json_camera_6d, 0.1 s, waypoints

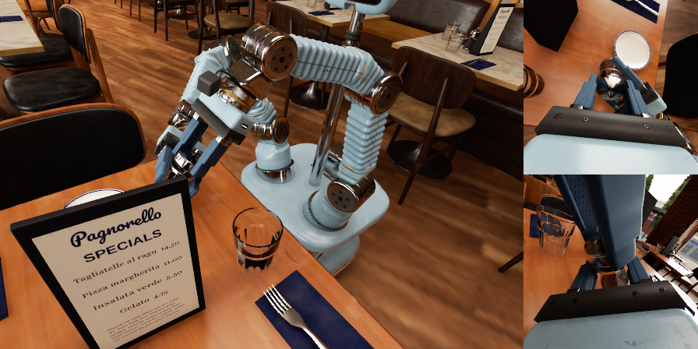R -149 14 519, 10 64 -76, -74 -46 -49, 51. L -125 -26 517, -61 76 21, -65 -64 42, 48. Camera 454, 8 -76 -65
{"right": {"position": [-0.149, 0.014, 0.519], "rotation": [0.661, -0.615, -0.429, -0.743, -0.460, -0.486], "gripper": 0.051}, "left": {"position": [-0.125, -0.026, 0.517], "rotation": [-0.459, -0.121, -0.880, -0.646, -0.635, 0.424], "gripper": 0.048}}

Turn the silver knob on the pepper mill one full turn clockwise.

{"right": {"position": [-0.149, 0.014, 0.518], "rotation": [0.660, -0.612, -0.435, -0.744, -0.455, -0.489], "gripper": 0.041}, "left": {"position": [-0.125, -0.026, 0.517], "rotation": [-0.463, -0.123, -0.878, -0.641, -0.638, 0.427], "gripper": 0.038}}
